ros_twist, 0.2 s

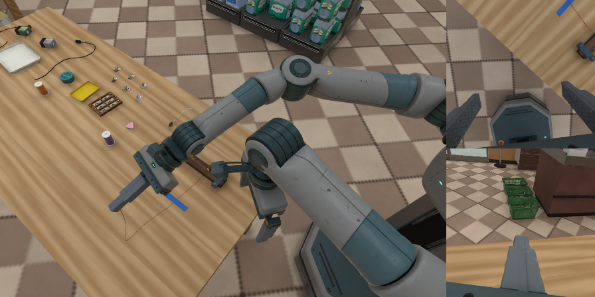R 1006 -198 230, 83 34 -45, 38 -93 0, 0. L 678 -90 299, 0 0 -100, 0 -100 0, 128. Camera 821 119 899, -16 -54 -83, -97 23 4

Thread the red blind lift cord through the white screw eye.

right_twist: {linear: {x: -0.038, y: -0.022, z: -0.231}, angular: {x: -0.12, y: 0.28, z: -0.02}}
right_gripper: {position: 0.000}
left_twist: {linear: {x: 0.000, y: 0.000, z: 0.000}, angular: {x: 0.00, y: 0.00, z: 0.00}}
left_gripper: {position: 0.128}
